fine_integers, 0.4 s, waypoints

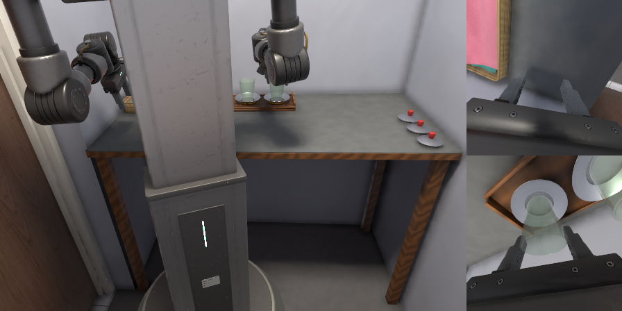R 444 -441 99, 35 -31 -88, 67 75 0, 65. L 398 150 130, 32 -13 -94, -88 34 -34, 61. Base. Camera -698 55 511, 83 -21 -52, -28 -96 -5
44374,-44105,9901,9535,25040,-2388,6543,39755,14953,13024,-16457,24076,-4245,6095,0,0,0

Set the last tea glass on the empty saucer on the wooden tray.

44390,-44108,9304,9544,25037,-2389,6055,39747,14942,13032,-16456,24074,-4247,6095,-15,-1,0
